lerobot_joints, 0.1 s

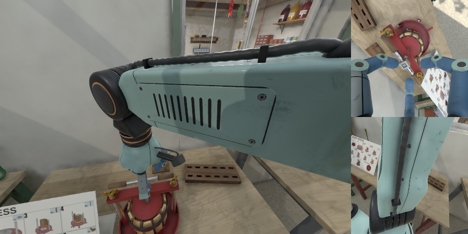R joints -46 -8 97 -12 81 -72, 286 231 381, 8 -2 -100, -48 88 -6, 44, tips 0 -30 133, 26 15 132, -26 15 133. Torso joints 199. Base. Camera 65 193 693, 85 -16 -50, -18 -98 0
{"j1.pos": -45.6, "j2.pos": -7.9, "j3.pos": 97.4, "j4.pos": -11.7, "j5.pos": 81.1, "j6.pos": -72.3, "grip.pos": 31, "thumb_x.pos": 0.0, "thumb_y.pos": -30.2, "thumb_z.pos": 132.5, "index_x.pos": 26.0, "index_y.pos": 14.9, "index_z.pos": 132.4, "middle_x.pos": -26.0, "middle_y.pos": 15.1, "middle_z.pos": 132.8, "t1.pos": 199.0, "forward.pos": 0.0, "left.pos": 0.0, "turn_left.pos": 0.0}

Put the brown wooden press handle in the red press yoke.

{"done": true}
